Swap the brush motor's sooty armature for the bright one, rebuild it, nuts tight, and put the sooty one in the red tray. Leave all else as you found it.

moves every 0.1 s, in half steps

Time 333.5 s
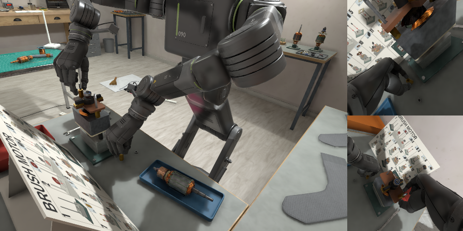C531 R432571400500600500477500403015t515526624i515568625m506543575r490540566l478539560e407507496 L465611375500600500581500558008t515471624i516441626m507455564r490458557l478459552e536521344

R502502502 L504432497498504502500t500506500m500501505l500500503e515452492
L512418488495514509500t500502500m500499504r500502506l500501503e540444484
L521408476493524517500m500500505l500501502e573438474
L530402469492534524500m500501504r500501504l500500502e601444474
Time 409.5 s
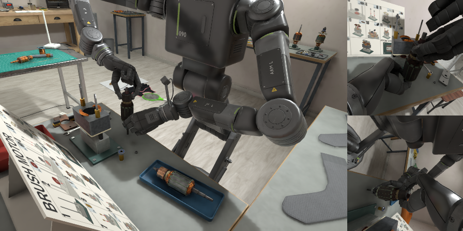C531 R465580412516572432598498522025t514527624i524567625m507567625r490543556l478542551e408500495 L466608409439565545567514573002t520464623i516441625m506455563r490457556l478459551e567563352

Rt503526491i498486495 L504526497492498501500i501510497
hold
L504524497t495491497i501511496
Lt495493498i502510497
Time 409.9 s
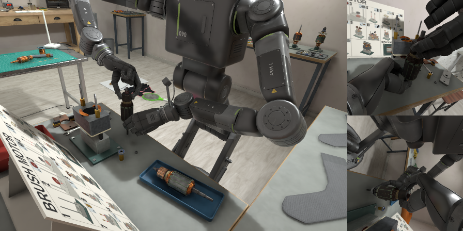C531 R465580412516572432598498522025t514527624i524566625m507567625r490543556l478542551e408500495 L466608409437565543567517572001t522463623i516440625m506455563r490457556l478458551e568564353

Lt494495498i501509497
Lt494496499i501508498
hold
hold
L502528498496498499500t493498499i500505498m500500502r500501502l500501501e497508507
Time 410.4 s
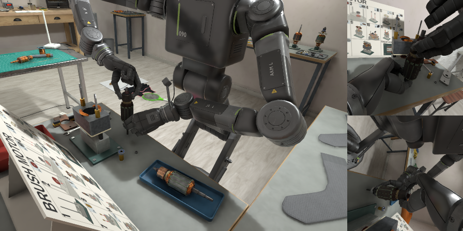C531 R465580412516572432598498522025t514527624i524566625m507567625r490543556l478542551e408500495 L466608409437565543567517572001t522464623i517440625m506455563r490457556l478458551e568564353

L502534498494498501500t493502501i499500500m500500504r500501503l501502505e500512510
Rt504526492 L504534499494498501500t492505501i498497500m500502508r500502508
Lt491506502m500501509r500501505l501501506
Lt489508502l500501504
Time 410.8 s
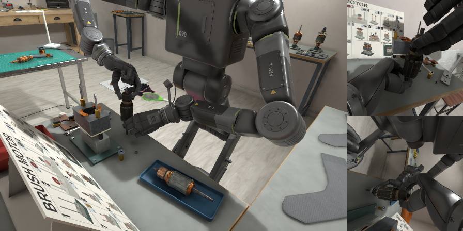C531 R465580412516572432598499522025t514527624i524566625m507566625r490543556l478542551e408500495 L466609409435564541566521572000t524462623i516439625m507457570r490459562l479460556e568566354

Lt487510502i498498501r500500502
Lt485511502i498497501m500500502r500500502l500500502
Lt484512502r500500502
L502526498499500494500t483512502i498496501
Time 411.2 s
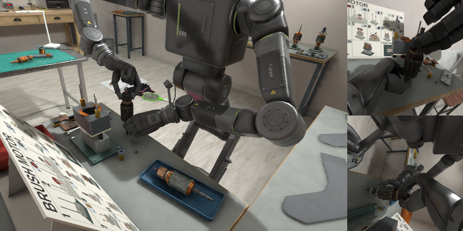C531 R465580412516572432598499522025t514527625i524566625m507566625r490543556l478542551e408500495 L466609409435564541566521572000t522463623i516440625m507457574r490459565l478461560e568566355

Lt482513501r500501501
Lt481514501i497495501
L504528497501500494500t481515501r500501501
L502532498503500491500t480515501i497493502
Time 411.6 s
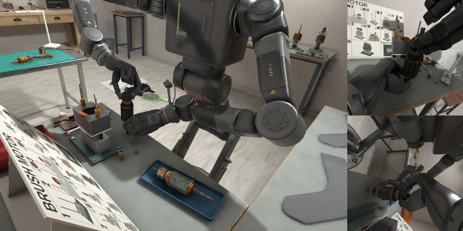C531 R465580412516572432598499522025t515527625i524566625m507566625r490543556l478542551e408500495 L466609409435564541566521572001t519464623i516440624m507457575r490460566l478461560e568565354

L502534498503498491500t479516501
Rt504527491i498487496 Lt479517500i497492502
Lt479517500
Lt479518500i497491502
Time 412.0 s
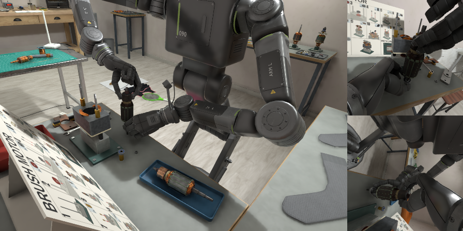C531 R465580412516572432598499521025t515526625i524566625m507566625r490543556l478542551e408500495 L466610409436564542566518572014t504476624i516438625m507457575r490460566l478461560e568566354

Lt502499500
Lt514490501
Lt515489500
L502522498501500494500t510495500i497489501
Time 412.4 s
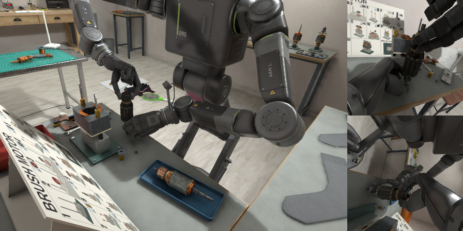C531 R465580412516572432598499521025t515526625i524566625m507566625r490543556l478542551e408500495 L466610409436564542566519572012t508475625i516438625m507457575r490460566l478461560e568566355

L502520498504500489500t504504500i496484501
L500516498509498482500i496482500
L496508499511498480500
L496488499512500484500i501503499
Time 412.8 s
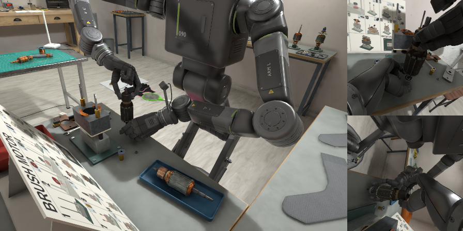C531 R465580412516572432598499522025t515527625i524566625m507566625r490543556l478542551e408500495 L466613409440567544567512573022t515476625i513422626m507457575r490460566l479461560e566564354

L505484495510500486500i502508500
L514480488510500488500i502508500
L526472476507500495500i501505500e524464474
L539466465506500501500e547460474
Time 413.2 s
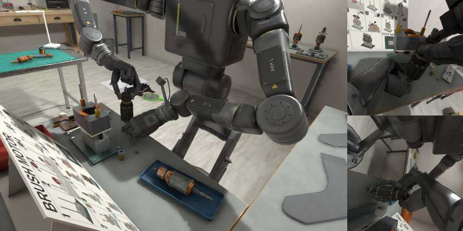C531 R465580412516572432598498522025t515527625i524566625m507566625r490543556l478542551e408500495 L468609407446569549567500574019t515477625i515429626m507457575r490460566l479461560e567559350

L541468465e555462477
L537472468e550468484
L522482482500500502500e531480491
L509492493
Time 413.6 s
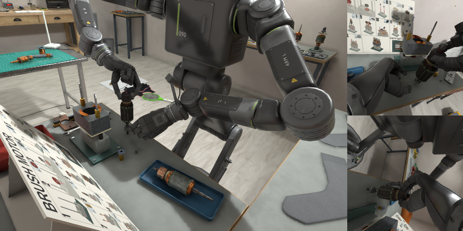C531 R465580412516572432598499522025t515527625i524566625m507566625r490543556l478542551e408500495 L475604401445567550567500574019t515477625i515430626m507457575r490460566l479461560e576553346

hold
hold
hold
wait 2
R502492500502500498500 L492504511
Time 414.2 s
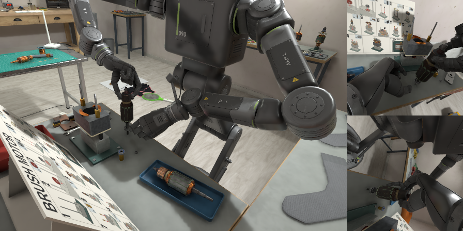C531 R465580412516572432598498522025t515527625i524566625m507566625r490543556l478542551e408500495 L475604401445567550567500574019t515477625i515430626m507457575r490460566l479461560e576553346

R502490500503500495500 L481508521
R502494500 L474512528
R500500500 L474514528
L476514528
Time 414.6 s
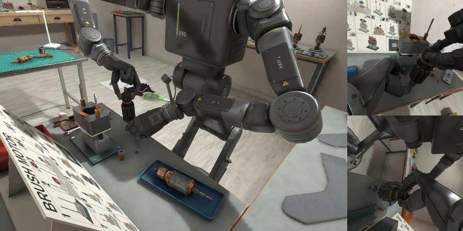C531 R465580412518573434598496522025t517526625i524567625m507565625r490543556l478542551e408500494 L470606405445567550567500574019t515477625i515430626m507457575r490460566l479461560e570557349

L478512526e465518510
L486506516
hold
Rt500527490
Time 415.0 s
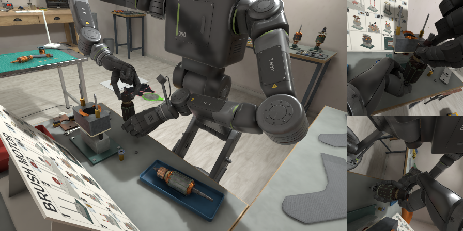C531 R465580412518573434598496522025t517526625i524567625m507565625r490543556l478542551e408500494 L467608409445567550567500574019t515477625i515430626m507457575r490460566l479461560e565560350

hold
hold
hold
hold
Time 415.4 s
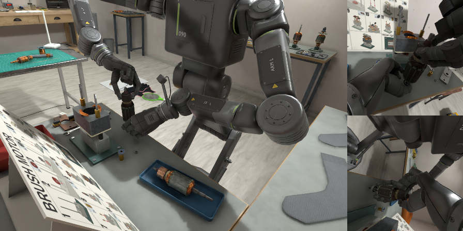C531 R465580412518573434598496522025t516527624i524567625m507566625r490543556l478542551e408501494 L467608409445567550567500574019t515477625i515430626m507457575r490460566l479461560e565560350

L505500503498500502500
L507500505495500505500
L507500505
hold
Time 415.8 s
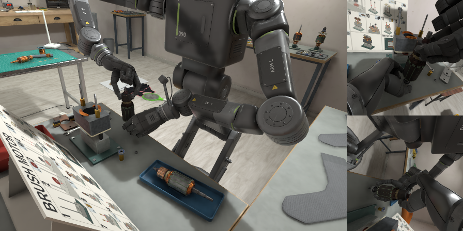C531 R465580412518573434598496522025t516527624i524567625m507566625r490543556l478542551e408501494 L468608409444567548567503574019t515477625i515430626m507457575r490460566l479461560e566561351

hold
hold
Lt501494500i500506500
hold
Lt500494500i500506500
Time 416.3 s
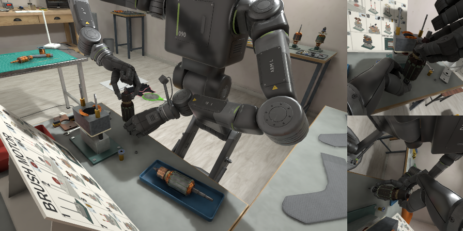C531 R465580412518573434598496522025t516527624i524567625m507566625r490543556l478542551e408501494 L468608409444567548567503574011t515472625i515435626m507457575r490460566l479461560e566561351

Rt500527491
Lt500489497i501512497m500500499r500500499l500500499
L502498500t500497500i500502500m499500500r500499500l501500500
Lt501492498i501508498m500500499r500500499l500500499
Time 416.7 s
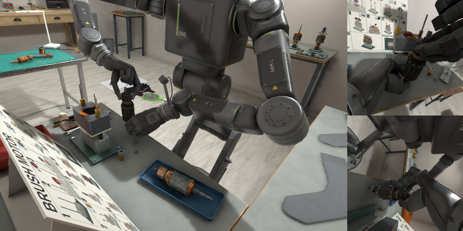C531 R465580412518573434598496522025t516526624i524567625m507566625r490543556l478542551e408501494 L468608409444567548567503574002t515465624i516440625m506457574r490460566l479461559e566561351

Lt500503501i500498500m500499500r500500501l501500500
Li500498500
Lt500504501m500500501
Lt500502500
Lt500499500i500501500
Lt500495499i500503499m500500499r500500499
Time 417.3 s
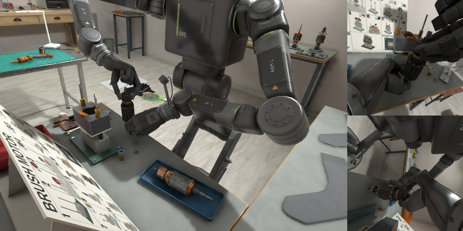C531 R465580412518573434598496522025t515526624i524566625m507566625r490543556l478542551e408501494 L468608409444567548567503574006t515468624i516439625m506456575r490460566l479461559e566561351

Lt500498500i500501500r500500499
Lt500496499i500504499
Lt501491497i502509497m500500497r500500498l500500498
Lt501485494i502515494r500500497
Lt501486495i502514495m500500497l500500497
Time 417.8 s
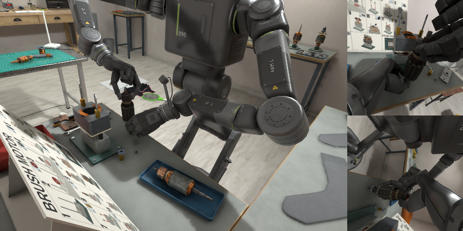C531 R465580412518573434598496522025t516526624i524566625m507566625r490543556l478542551e408501494 L468609409444567548567503574000t515464623i516442624m507456571r490460563l479461557e566561351

Lt501486495m500500497r500500497
Lm500500497r500500497l501500498
Lm500500497r500500497l501499498
Rt499527490i499488496 Lt500493498i501507498m500500499r500500499l500500499
Lt500499500i500499500m500500502r500500502l500500501
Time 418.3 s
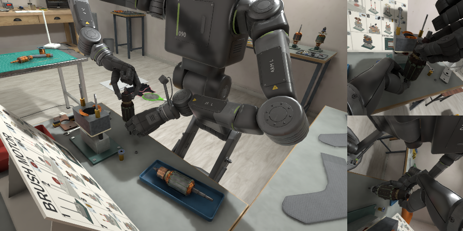C531 R465580412518573434598496522025t515526624i524566625m507566625r490543556l478542551e408501494 L468608409444567548567503574000t515464624i516442625m507456568r490460560l479460555e566561351

Lt500501500m500500502r500500502
hold
R502498500500500500500
hold
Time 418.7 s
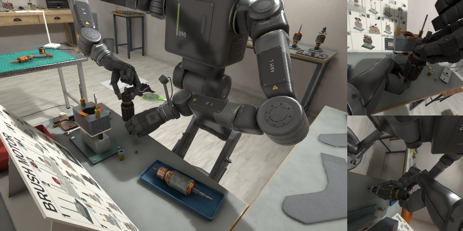C531 R465580412518573434598496522024t515527624i525566625m507566625r490543556l478542551e408501494 L468608409444567548567503574002t515465624i516440625m507456570r491460562l479460556e566561351

Lt500499500i500502500
R500496502 L502500502
L502506502498500502500i500502499
L504510499497502505500i500502499
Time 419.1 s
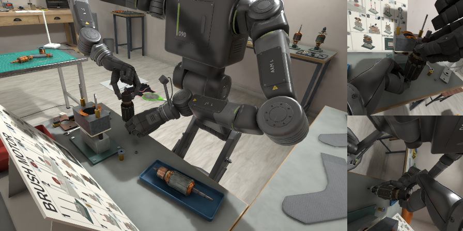C531 R465580412518573434598496522025t515527624i525566625m507566625r490543556l478542551e408501494 L468609409444567548567503574001t515464624i516441625m507456570r491460562l479460556e567561351

L504512499495502505500
L504514499493500505500
Rt501527491 L504518501493498505500t497501500
L506520501493498505500
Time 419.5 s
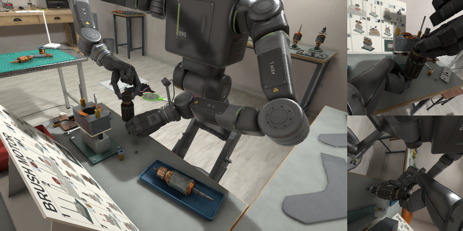C531 R465580412518573434598496522025t514527624i525566625m507566625r490543556l478542551e408501494 L468609409440566546568510573000t518464623i516441625m507456570r491460562l479460556e568563352

L506524499493500505500i500502500
L506526499492500503500t495502500
Lt493502500i499503499
Lt492502500
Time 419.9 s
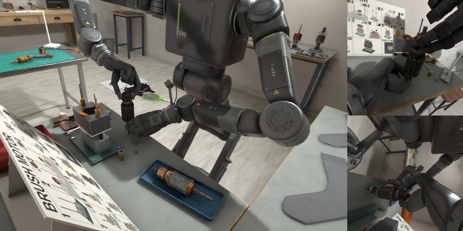C531 R465580412518573434598496522025t514527624i525566625m507566625r490543556l478542551e408501494 L468610409437565543567517572000t520463623i517441625m507456570r491460562l479460556e570565354

Lt491503501
Rt503527491 Lt493505501i499500500m500501504r499500504l500501503
Lt496499500i500504499m500501503r499500503
Lt497493498i501509497m500500499r500499499l500500499
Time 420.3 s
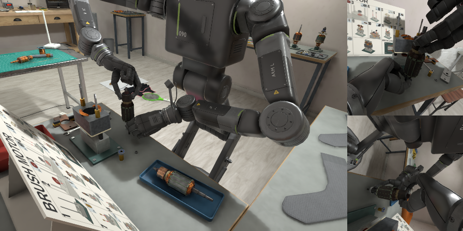C531 R465580412518573434598496522025t514527624i525566625m507566625r490543556l478542551e408501494 L468610409437565543567517572000t519463623i516440625m507457572r490460564l479461558e570565354

Lt497490497i501512496m500500497r500500497
L504524499499498496500t498495498i500506498m500500499r500500499l501500499
L502526500496498499500t500501500i499500500m500500502r500500502l500500502
L502530500r500500502l500500502
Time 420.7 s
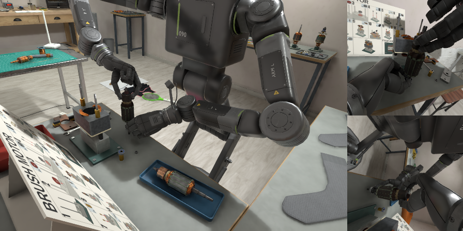C531 R465580412518573434598496522025t514526624i525566625m507566625r490543556l478542551e408501494 L468610409436564542567518572000t521462623i517440625m507457571r490460563l479461557e570566354

L500530502496498499500
L502530502495498497500i499500500r500500501
hold
L502530500499500494500t497502501i499501500
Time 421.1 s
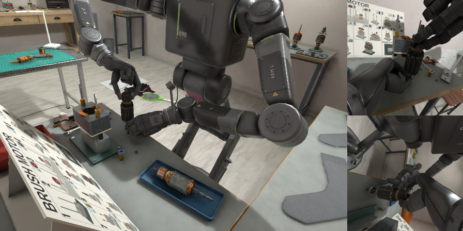C531 R465580412518573434598496522025t514526624i525566624m507566625r490543556l478542551e408501494 L468610410434564540566522572000t522461622i518439625m507456573r490460565l478461558e571567356

Rt504527490i497489497 Lt492506502i497498500m499500502r500500501l500500501
Lt493501501i498503499m499500500r500499500
L504528497t494496499i499508498m500500497r500500497l501499498
hold
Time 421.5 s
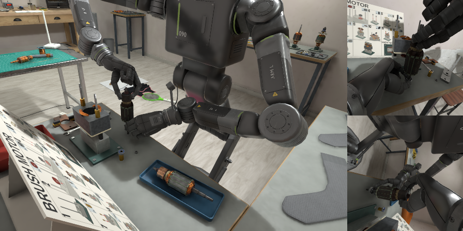C531 R465580412517573434598496522025t514526624i524566625m507566625r490543556l478542551e408501494 L468610410434564540566523571002t517464624i518438624m506456572r490459565l478461559e571567356

Lt499497499i499504499m500500497r500500497
L502530498504498489500m500500497r500499498l500500498
L502530498506498489500r500499498e489498498
L502532498506498487500
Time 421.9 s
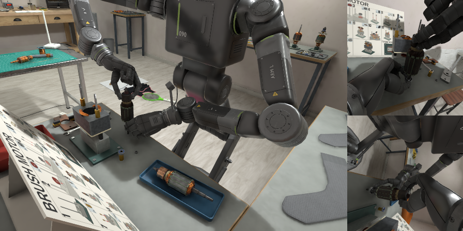C531 R465580412517573433598496522025t515526624i524566625m507566625r490543556l478542551e408501494 L468611410435564541566521572003t517465623i518438624m506456568r490459561l479460556e570567355

L502532498506498487500
Lm500500501r500500501
Ll500500501
Lm500500502
hold
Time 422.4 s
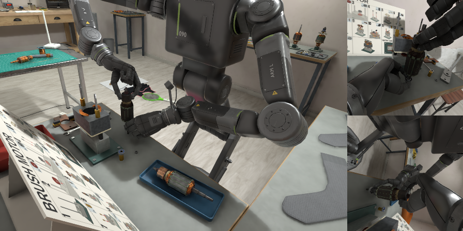C531 R465580412517573433598497521025t515526624i524566625m507566625r490543556l478542551e408501494 L468610409436564543566518573003t517465624i518439624m506456570r490459562l478460556e569566355

hold
L504534499504500489500
L502534498508500485500
L502534498513500480500
L501534496516498475500
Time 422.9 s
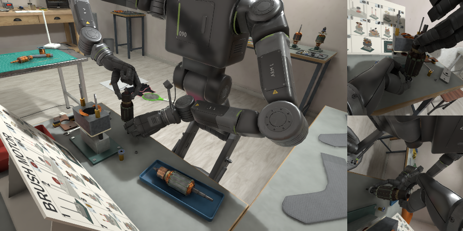C531 R465580412517573433598497521025t515526624i524566625m507566625r490543556l478542551e408501494 L468610410438564546567513573003t516466624i519439624m506456570r490459562l478460556e569565354

L504534497515498477500
Rt504527491m499486494 L504534497508498485500i497503500
L506536501495500497500
L509536503485498506500e507522517
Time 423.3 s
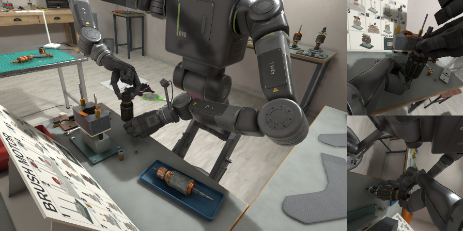C531 R465580412517573434598496522025t515526624i524566625m507566625r490543556l478542551e408501494 L467610409441565548568507573004t516467624i518440623m506456570r490459562l478460556e568563353

L511536502480498511500
L509536503480498511500
L506534501486498504500
hold
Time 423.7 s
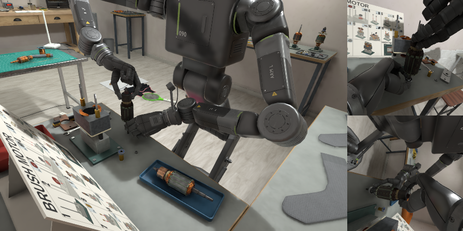C531 R465580412517573433598497522025t515526624i524566625m507566625r490543556l478542551e408500494 L468611410433563540566524571003t516465623i518439624m506456570r490459562l478460556e570567356

L503532495506498487500
R500498500 L501532494511500480500
L501532496509500482500
hold
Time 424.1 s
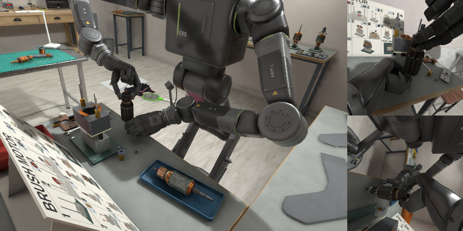C531 R465580412517573433598497522025t515526624i524566625m507566625r490543556l478542551e408500494 L468610410436564543567519572003t516465624i518439624m506456570r490459562l478460556e570566355

L504534497502498489500
hold
hold
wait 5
L504534497504498489500
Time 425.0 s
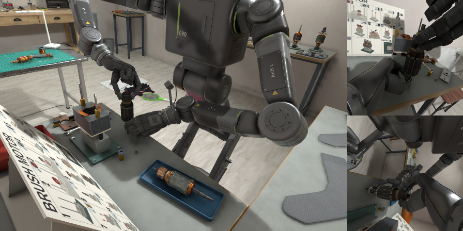C531 R465580412517573433598497522025t515526624i524566625m507566625r490543556l478542551e408500494 L468610410436564543567518572003t516466624i518439624m506456570r490459562l478460556e570566355

L503534495508498485500
L503534495513498480500
L503534495516498475500
L503534495515498477500
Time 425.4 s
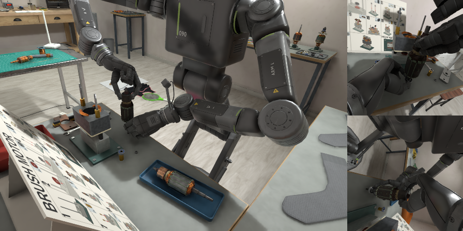C531 R465580412517573433598497521025t515526624i524566625m507566625r490543556l478542551e408500494 L467610410440565547567509573004t515466624i518440624m506456570r490459562l478460556e569564353

R498498500500500500500 L500500500495500505500
hold
hold
Lt501495499
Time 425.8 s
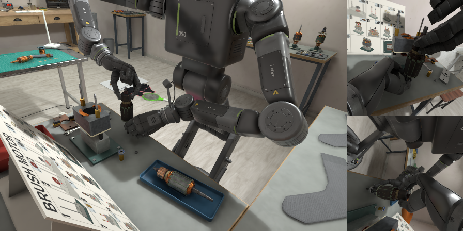C531 R465580412517573433598497522025t515526624i524566625m507566625r490543556l478542551e408500494 L467610410438564546567513573003t515466624i516440624m506456570r490459562l478460556e570566354

Li500503499
hold
Lm500500499l501500499
Li500504499r500500499
Lm500500498r500500498
Lm500500498l500499498
Rt505527491m499486493 Lt500497499i500502499m500500499l500500499
Lt500499500i500500499m500500501r500500501l500500501
Lt500501500i500499500
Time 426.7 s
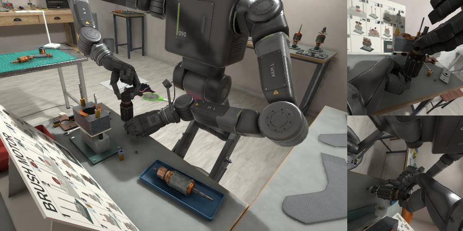C531 R465580412517573433598497522025t515526624i524566625m507566625r490543556l478542551e408500494 L467610410438564546567513573004t514466624i516439624m506456568r490459560l479460555e570565354

Lt500502500i500498500
Lt501503500i500497501
Lt500503500i499496501
R502498500 Lt500504500i499494501
